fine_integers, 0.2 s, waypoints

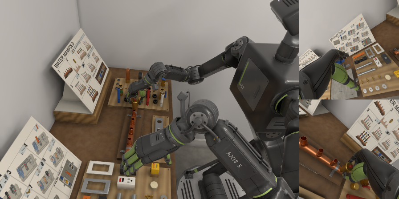R 531 -220 890, 1 -1 -100, 100 -8 1, 19, tips 18 24 125, 14 72 125, 6 45 70, -10 42 62, -22 41 56. L 519 299 1113, 0 0 -100, -100 0 0, 96, tips 15 12 123, 21 -106 124, 4 -106 125, -13 -107 122, -28 -104 102. Base. Camera 584 650 1635, -11 -76 -64, -99 8 8
53081,-21951,88985,22975,21234,22,1945,1839,2388,12469,1444,7214,12503,639,4452,6970,-984,4209,6172,-2166,4070,5572,51883,29899,111269,22208,-22206,-28,9600,1504,1197,12309,2111,-10565,12424,399,-10618,12530,-1256,-10691,12154,-2814,-10436,10223,0,0,0

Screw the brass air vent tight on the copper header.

53079,-21956,88923,22987,21224,6,1878,451,2547,12471,2712,7056,12503,633,4452,6980,-987,4210,6189,-2119,4075,5534,51896,29905,111259,22208,-22207,-50,9600,1502,1195,12310,2112,-10563,12425,399,-10616,12531,-1257,-10692,12153,-2815,-10435,10223,15,8,2
